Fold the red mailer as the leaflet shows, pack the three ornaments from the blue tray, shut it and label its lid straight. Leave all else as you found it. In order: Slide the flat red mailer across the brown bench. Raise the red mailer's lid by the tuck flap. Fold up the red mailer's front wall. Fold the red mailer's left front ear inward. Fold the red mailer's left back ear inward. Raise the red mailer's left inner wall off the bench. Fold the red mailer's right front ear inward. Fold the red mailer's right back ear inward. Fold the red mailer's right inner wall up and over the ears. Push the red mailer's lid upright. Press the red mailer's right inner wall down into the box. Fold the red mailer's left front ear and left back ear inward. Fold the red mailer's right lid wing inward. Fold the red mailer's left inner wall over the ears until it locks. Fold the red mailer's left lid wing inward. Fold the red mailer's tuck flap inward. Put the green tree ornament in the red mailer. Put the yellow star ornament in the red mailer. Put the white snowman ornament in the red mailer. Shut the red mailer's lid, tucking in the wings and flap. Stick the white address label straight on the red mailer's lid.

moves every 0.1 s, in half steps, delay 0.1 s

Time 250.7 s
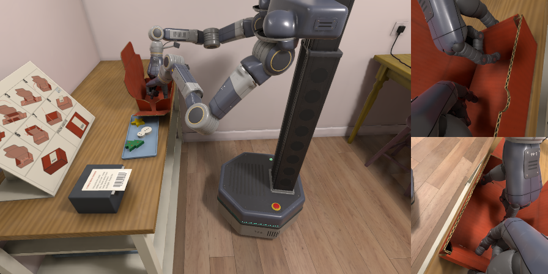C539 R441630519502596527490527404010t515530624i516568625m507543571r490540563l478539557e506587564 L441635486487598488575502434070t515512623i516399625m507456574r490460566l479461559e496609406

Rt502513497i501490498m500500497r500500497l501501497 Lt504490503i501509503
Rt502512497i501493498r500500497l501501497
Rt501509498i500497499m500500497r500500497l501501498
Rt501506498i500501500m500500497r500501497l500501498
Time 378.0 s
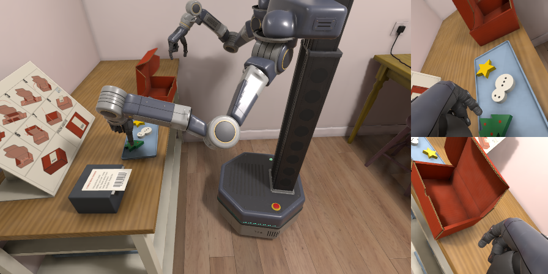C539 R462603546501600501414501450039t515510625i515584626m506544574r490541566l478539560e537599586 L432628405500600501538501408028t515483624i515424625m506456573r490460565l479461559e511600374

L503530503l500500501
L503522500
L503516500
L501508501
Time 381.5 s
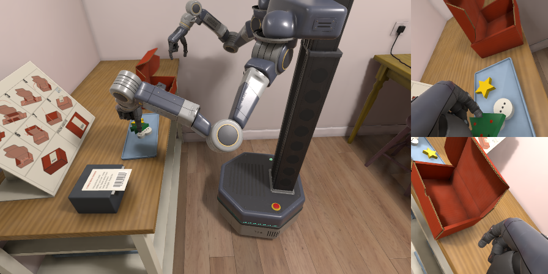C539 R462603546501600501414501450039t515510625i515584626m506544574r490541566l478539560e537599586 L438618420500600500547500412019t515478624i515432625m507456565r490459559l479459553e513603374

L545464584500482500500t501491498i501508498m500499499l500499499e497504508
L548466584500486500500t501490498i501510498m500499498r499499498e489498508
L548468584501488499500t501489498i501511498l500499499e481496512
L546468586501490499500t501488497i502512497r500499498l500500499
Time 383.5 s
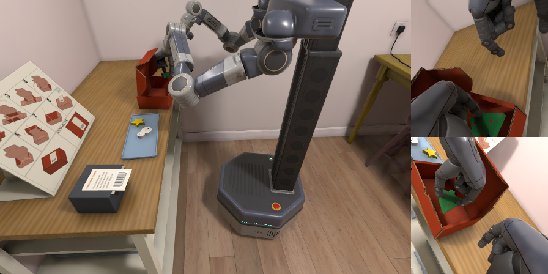C539 R462603546501600501414501450039t515510625i515584626m506544574r490541566l478539560e537599586 L449614511501600500572500431018t515477624i515432625m507455563r490457556l478458551e483591421

L473550498t500489498i501511497
L482548498t500493499i501508498
L489544497t500495499i500506499m500500501l501500501
L496540498t500494499m500500502r500500501e507512496
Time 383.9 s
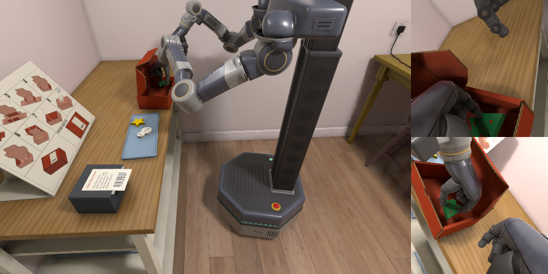C539 R462603546501600501414501450039t515510625i515584626m506544574r490541566l478539560e537599586 L444625511501600500572500431019t515477624i515432625m507455563r490457556l478459551e485596421

L499536499
L500532497m500501502r500501502l500501501
L503526497
L501518499
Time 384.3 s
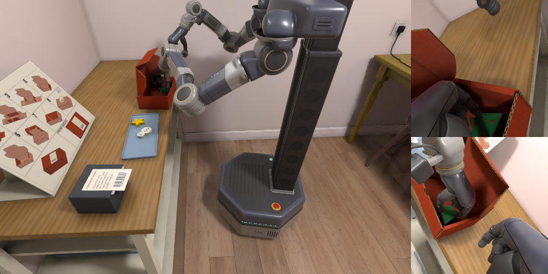C539 R462603546501600501414501450039t515510625i515584626m506544574r490541566l478539560e538599586 L444632511500600500572500431019t515477624i515432626m507456565r490458558l478459553e487599420

L501510499i501508498
Lt500493498r500499499
Lm500499499l501499500
Lt500492499
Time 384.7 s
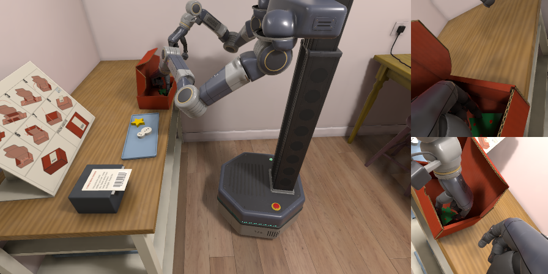C539 R462603546501600501414501450039t515510625i515584626m506544574r490541566l478539560e538599586 L444634511500600500572500431019t515478624i515432625m507456565r490458558l478459553e487600420

hold
Ll500500499
L503496497
L502496496
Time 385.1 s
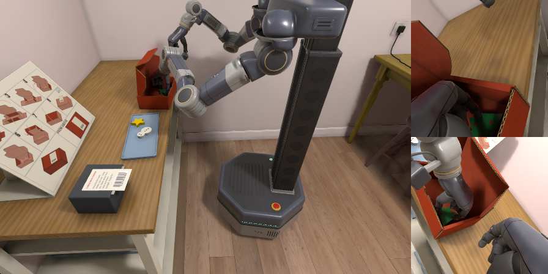C539 R462603546501600501414501450039t515510625i515584626m506544574r490541566l478539560e538599586 L444634511500600501572500431019t515478625i515432625m507455565r490457558l478459552e487600420

Lt500491498m500500499r500500499
Li501508498
hold
Li502509498m500500499
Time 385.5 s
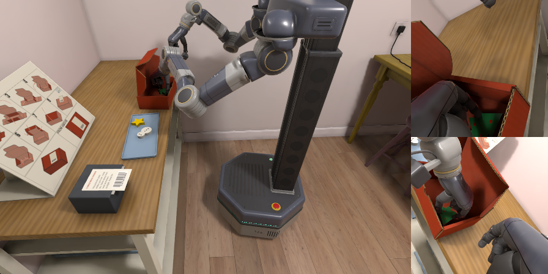C539 R462603546501600501414501450039t515510625i515584626m506544574r490541566l478539560e538599586 L444634511500600501572500431019t515477624i515432625m507455564r490458557l478459552e487600420

Lt500495499i501505499
Lt500500501i499500500m500500501
Lt500501500i499498500m500500501
Lt500502500i500497500
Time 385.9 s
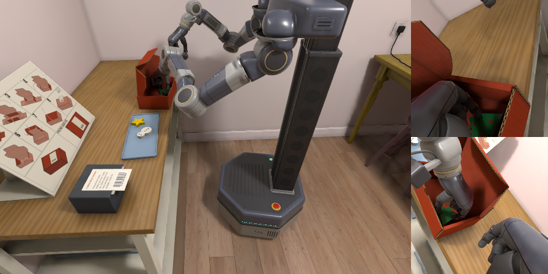C539 R462603546501600501414501450039t515510625i515584626m506544574r490541566l478539560e538599586 L444634511500600500572500431021t515478625i514431625m507455564r490458557l478459552e487600420

Lt500504500i500496500
Lt500507500i500492500m500501502r500500502l500500502
Lt500505500m500501505r500503503l500501504
Lt501502500m500501507r500502506l500501503
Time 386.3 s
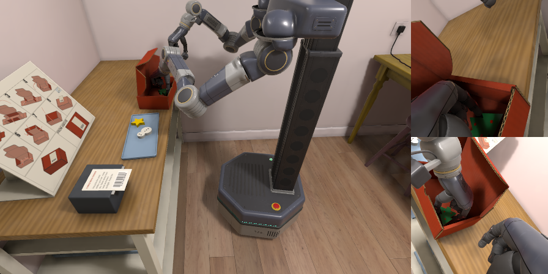C539 R462603546501600501414501450039t515510625i515584626m506544574r490541566l478539560e538599586 L444634511500600501572500431030t514484625i514423626m507456566r490459559l478459554e487600420

Li501499500m500500506r500501505l501502503
Lm500500505r500500504l501501503
Ll501501504
Lr500500502l500500502
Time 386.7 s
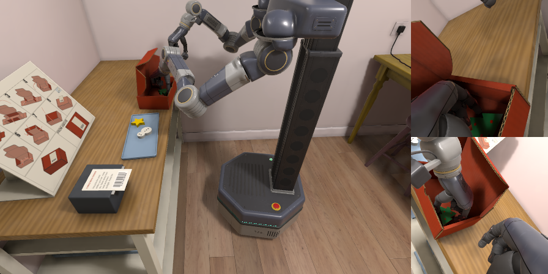C539 R462603546501600501414501450039t515510625i515584626m506544574r490541566l478539560e538599586 L444634511500600500572500431030t515484625i515422626m507457573r490460564l479461558e487600420

L501490499l500500502
L501478499r500500501
L503462497
L504448499
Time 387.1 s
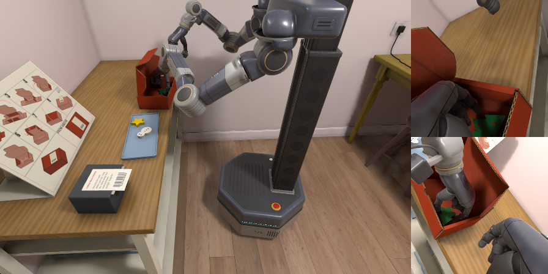C539 R462603546501600501414501450039t515510625i515584626m506544574r490541566l478539560e538599586 L444629511500600501572500431030t515484625i515422626m507457574r490460566l478461560e486598420

L511440497
L520434498e483468502
L531432495
L545434492
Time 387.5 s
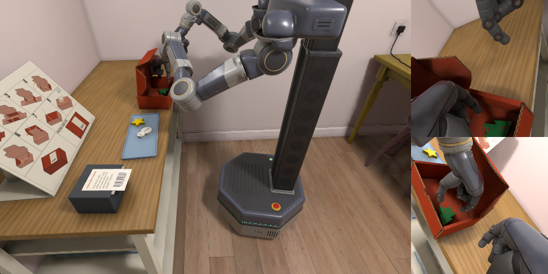C539 R462603546501600501414501450039t515510625i515584626m506544574r490541566l478539560e537599586 L448615511500600501572500431030t515484625i515422626m507457574r490460566l478461560e483592420

L551442478
L548456457500502500500
L538466433500506500500
L530474413499508499500e513506430
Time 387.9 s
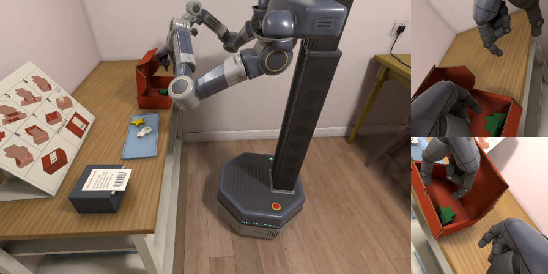C539 R462603546501600501414501450039t515510625i515584626m506544574r490541566l478539560e537599586 L458604502500600501571501429030t515484625i515422626m507457574r490460566l478461560e483591414

L523480400499510499500e522510418
L522486396499512499500e531518417
L512494397500516500500e541522419
L496504401500522500500
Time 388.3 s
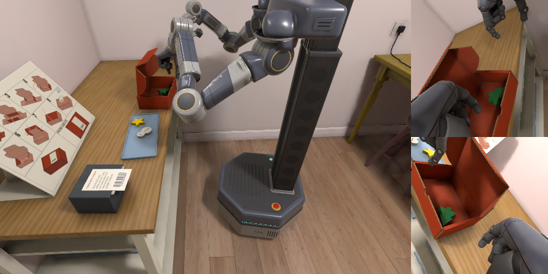C539 R462603546501600501414501450039t515510625i515584626m506544574r490541566l478539560e537599586 L463601480499600501564501423030t515484625i515422626m507457574r490460566l478461560e490594396

L477512403499522499500
L460516409499520499500
L448516414500518500500
L444518415500514500500
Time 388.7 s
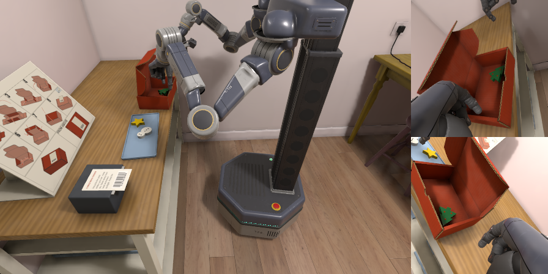C539 R462603546501600501414501450039t515510625i515584626m506544574r490541566l478539560e537599586 L455605460500600501551501414030t515484625i515422626m507457574r490460566l478461560e500599384

L441522421500512500500
L435530429500512500500e509494483
L429536438499512501500
L426540446499510501500
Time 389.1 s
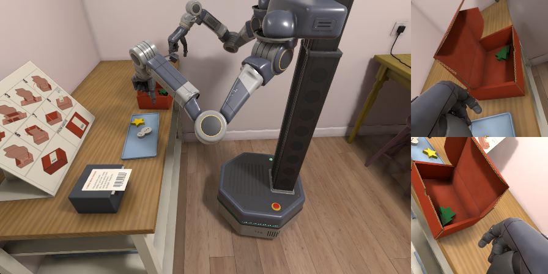C539 R462603546501600501414501450039t515510625i515584626m506544574r490541566l478539560e537599586 L440611444500600501543501410030t515484625i515422626m507457574r490460566l478461560e503599381

L434540458499508501500
L448534469499506501500
L466520482499504501500
L487506493
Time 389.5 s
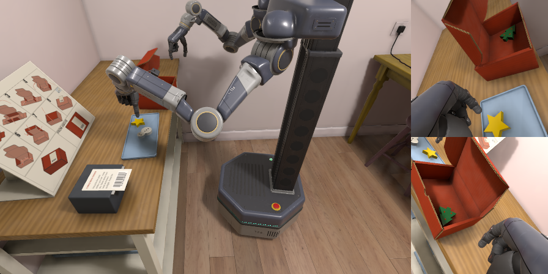C539 R462603546501600501414501450039t515510625i515584626m506544574r490541566l478539560e537599586 L428619436501600500538500408030t515484625i515422626m507457574r490460566l478461560e500597383

hold
hold
hold
L503500500
L503500503
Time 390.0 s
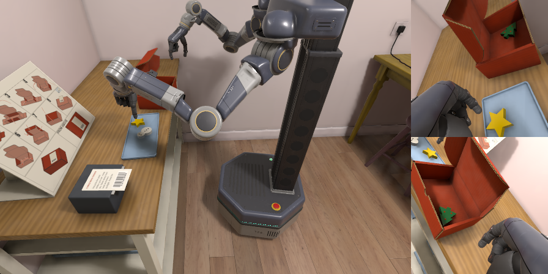C539 R462603546501600501414501450039t515510625i515584626m506544574r490541566l478539560e537599586 L428619436500600500538500408030t515484625i515422626m507457574r490460566l478461560e500597383

hold
hold
hold
L505516511t500497500i500503500
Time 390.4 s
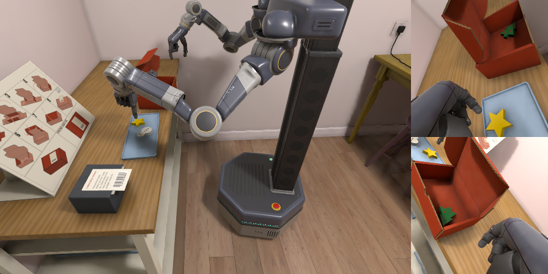C539 R462603546501600501414501450039t515510625i515584626m506544574r490541566l478539560e537599586 L428619437500600500538500408030t515484625i515422626m507457574r490460566l478461560e500597383

L509534521t500492499i500507499m500500499r500500499l501500498
L509542524t500497500i500502500m499500500r500500501l501500500
L508540520t500501500
L505536511m500500501r500500501l500500501
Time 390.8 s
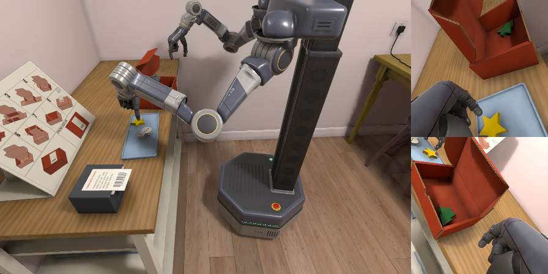C539 R462603546501600501414501450039t515510625i515584626m506544574r490541566l478539560e537599586 L429626441500600500538500408023t515480624i515426625m506457573r490460566l479461559e502602385

L504530504e507510502
L501524501e506504500
L501516499
L501508499
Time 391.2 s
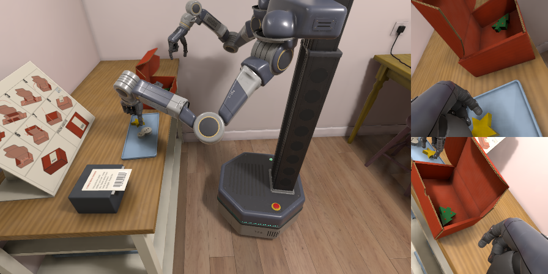C539 R462602546501600501414501450039t515510625i515584626m506544574r490541566l478539560e538599586 L429633442500600500538500408026t515482625i515425626m506457574r490460566l479461560e503604386

hold
hold
hold
Lt500494500i500505500
hold
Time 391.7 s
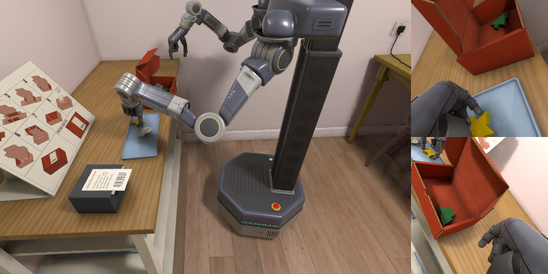C539 R462603546501600501414501450039t515510625i515584626m506544574r490541566l478539560e538599586 L429634442500600500538500408025t515481625i515426626m506457574r490460566l479461560e503604386

Lt500494500i500505500
Lt500495500i500505500
Lt500496500i500505500
Lt500495500i500506500
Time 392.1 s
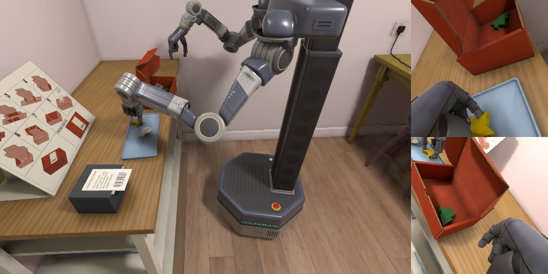C539 R462603546501600501414501450039t515510625i515584626m506544574r490541566l478539560e538599586 L429634442500600500538500408015t515474625i515432626m506457574r490460566l479461560e503604386

Lt500497499i500503499r500500499
Lt500493498i500507498m500500498r500500498l500500498
Lt500489497i501511497m500500497r500500497l501500497
Lt501488497m500500497r500500497
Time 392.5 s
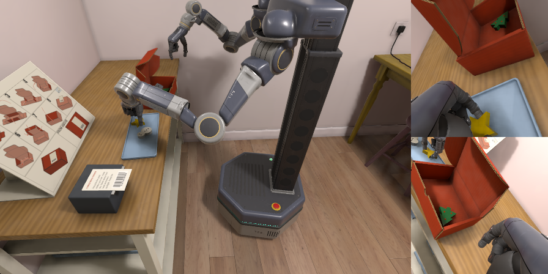C539 R462603546501600501414501450039t515510625i515584626m506544574r490541566l478539560e538599586 L429634442500600500538500408013t515473624i515433625m507456573r490460565l479461558e503604386

Lt501488497i502512497m500500497r500500497l501499497
Lt501488497m500500497r500500497
Li502513497m500500497r500500497l500500498
Lt501487497m500500497r500500497l500500498
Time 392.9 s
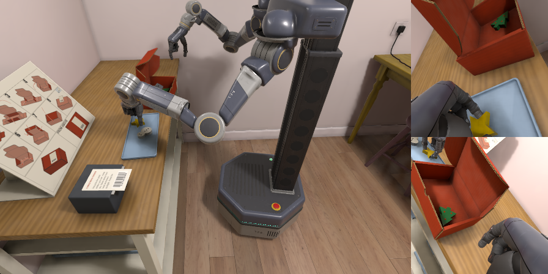C539 R462603546501600501414501450039t515510625i515584626m506544574r490541566l478539560e538599586 L429634442500600500538500408013t515473624i515433625m507456569r490460561l479460555e503604386

Lm500500497l500500498
Li502513496m500500497r500499497l500499498
Lm500500497l500499498
hold
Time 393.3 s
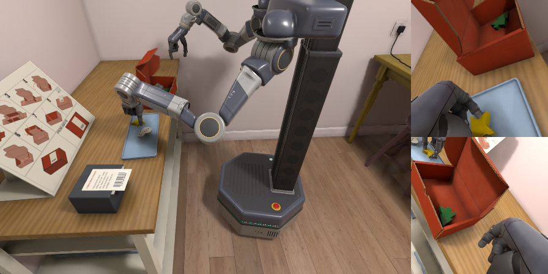C539 R462603546501600501414501450039t515510625i515584626m506544574r490541566l478539560e538599586 L429634442500600500538500408013t515473624i515434625m507456565r490459558l479460552e503604386

Lm500499498r500499499l500499499
L501488499
L501472499
L507460502r499499499
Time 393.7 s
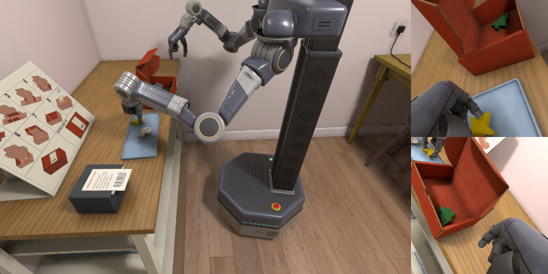C539 R462603546501600501414501450039t515510625i515584626m506544574r490541566l478539560e538599586 L429631442500600500538500408013t515473624i515434625m507455563r490459557l478459551e502603385

L517454509500498500500
L534450518500492500500
L555448531500484500500
L571448540500478500500
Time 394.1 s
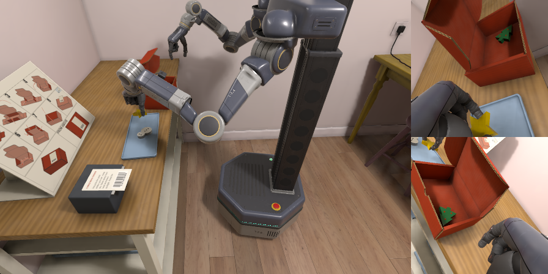C539 R462603546501600501414501450039t515510625i515584626m506544574r490541566l478539560e538599586 L436620446500600500544500410013t515473624i515434625m507455563r490458556l478459551e503602384

L575450544500476500500e509504492
L567454541501472499500e500498494
L552460534501466499500
L539468532501464499500
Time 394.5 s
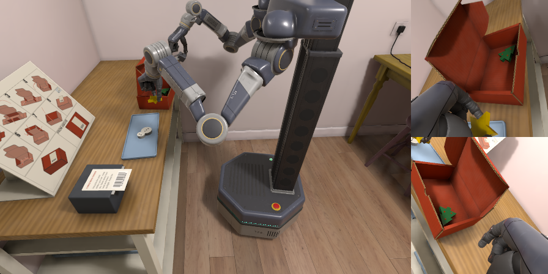C539 R462603546501600501414501450039t515510625i515584626m506544574r490541566l478539560e537599586 L450610455499600500563501422013t515473624i515434625m507455563r490458556l478459551e504603383

L530474535501464499500
L527476546499464499500
L533476563499464499500
L532478580500464500500
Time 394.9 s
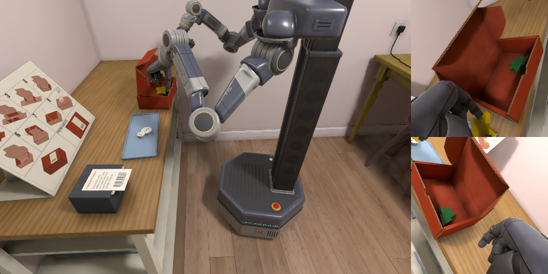C539 R462603546501600501414501450039t515510625i515584626m506544574r490541566l478539560e537599586 L457605466500600500582500443013t515473624i515434625m507455563r490458556l478459551e496599390

L526484591500466500500e440464582
L512496596500468500500e447466592
L497508598501470499500e460474597
L482518592503474500500e474482589
